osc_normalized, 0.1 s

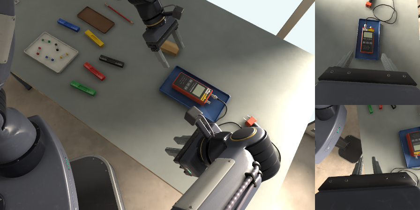R 478 -26 1016, -35 39 -85, 84 54 -10, 26. L 595 272 951, 33 -45 -83, -80 -60 1, 84. Camera 372 -129 1572, 17 36 -92, 94 -33 4

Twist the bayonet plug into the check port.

done
